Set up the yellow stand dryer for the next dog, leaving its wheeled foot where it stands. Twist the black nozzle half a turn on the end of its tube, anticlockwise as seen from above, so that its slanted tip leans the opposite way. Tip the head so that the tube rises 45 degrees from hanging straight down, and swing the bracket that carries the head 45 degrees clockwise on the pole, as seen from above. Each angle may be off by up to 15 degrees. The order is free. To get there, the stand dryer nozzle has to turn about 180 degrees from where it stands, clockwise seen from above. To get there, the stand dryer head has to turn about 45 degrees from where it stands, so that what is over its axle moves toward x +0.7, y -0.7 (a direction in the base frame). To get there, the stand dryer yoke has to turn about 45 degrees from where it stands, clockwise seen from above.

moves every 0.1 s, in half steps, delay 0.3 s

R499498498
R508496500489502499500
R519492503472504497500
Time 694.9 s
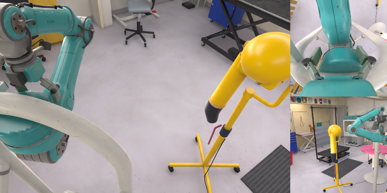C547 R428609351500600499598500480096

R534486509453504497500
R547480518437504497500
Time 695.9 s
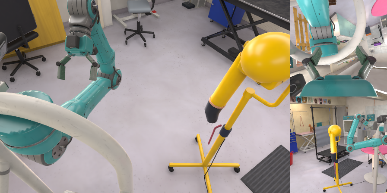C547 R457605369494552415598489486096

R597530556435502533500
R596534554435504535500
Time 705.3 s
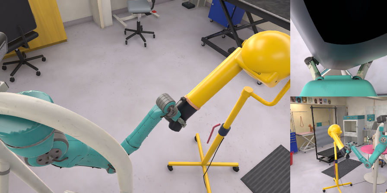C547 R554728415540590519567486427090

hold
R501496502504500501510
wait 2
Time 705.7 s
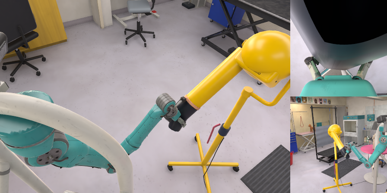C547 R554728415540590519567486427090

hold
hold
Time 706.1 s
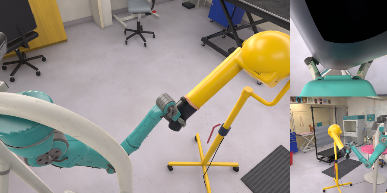C547 R554728415540589521567487427096

R496498495497510497500
R492496494494518493500
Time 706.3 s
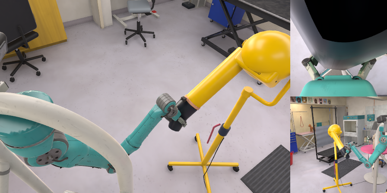C547 R555728416539590521567488426096

R485494492490532486500
R479492491488544479500
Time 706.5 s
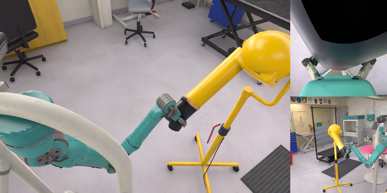C547 R555728415540589520565487425096

R469494494487552468500
R468498497486554458500
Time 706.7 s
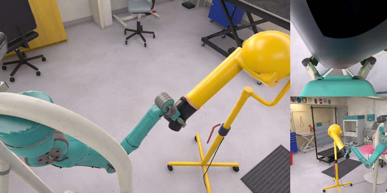C547 R554727415544589514558483420096

R476502503487546446500
R490504507486538437500
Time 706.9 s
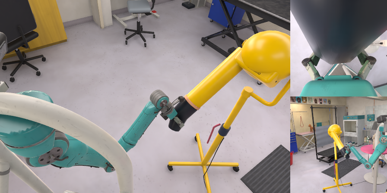C547 R551727414554584500541474412096

R498504507485526432500
R504502505482516428500
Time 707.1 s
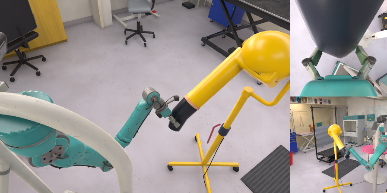C547 R548727414566573484517464408096

R505500503479506427500
R503498503475498428500
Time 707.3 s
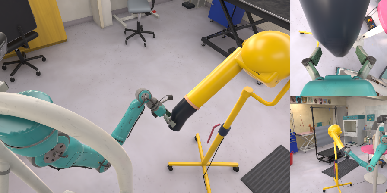C547 R547727415579554471496458409096

R501498504472490431500
R504500501469486436500
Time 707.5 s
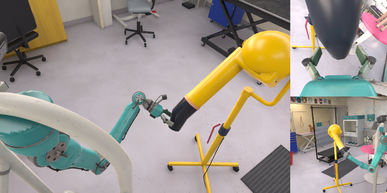C547 R548728416589529464480455413096

R509504493467484441500
R515506487466482447500
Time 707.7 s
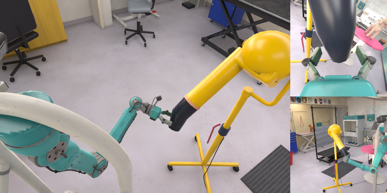C547 R548727416593501464469453417096

R522510481472484458500
R525512476477488469500
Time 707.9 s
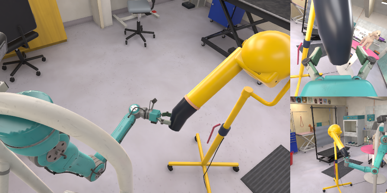C547 R549728417592475471462452421096

R521508479484492480500
R514506484488494489500
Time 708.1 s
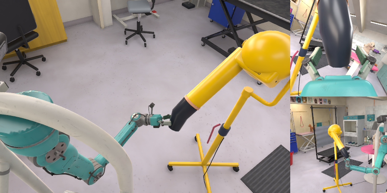C547 R550729416588456481458450424096

R506502490
hold
